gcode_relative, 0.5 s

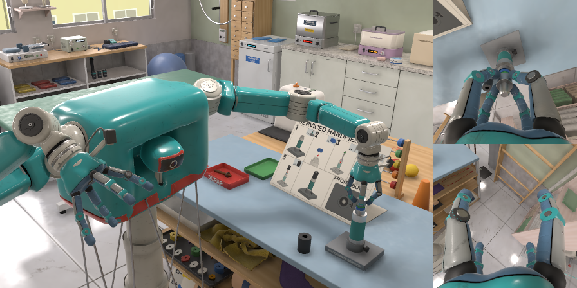R 350 -354 446, 74 20 -64, -2 -95 -31, 126, tips 0 -73 123, 72 0 123, 0 72 123, -72 0 123. L 546 394 195, 1 0 -100, 96 26 0, 25, tips 0 18 123, 19 0 123, 0 -20 123, -19 0 123. Base. Camera 906 -789 869, -56 73 -39, 79 61 0

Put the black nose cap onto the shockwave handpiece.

T2 G91 G1 X-2.0 Y-2.1 Z28.5 A0.0 B0.2 C2.4 S62.4
T2 M100 (thumb) 0.0 18.5 -0.4
T2 M100 (index) 16.4 0.0 -0.1
T2 M100 (middle) 0.0 -15.4 -0.1
T2 M100 (ring) -16.2 0.0 0.0
